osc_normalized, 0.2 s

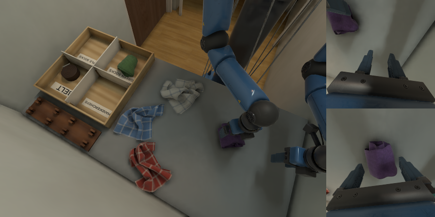R 418 47 67, 0 0 -100, -48 88 0, 92. L 477 208 115, 0 -10 -99, -6 99 -10, 41. Base. Camera 660 -139 731, -33 -17 -93, -36 93 -4

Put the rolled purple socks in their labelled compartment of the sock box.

[-0.003, 0.008, -0.005, -0.017, 0.005, 0.004, -0.95, 0.000, 0.000, 0.000, 0.000, 0.000, 0.000, 0.13, 0.000, 0.000, 0.000]
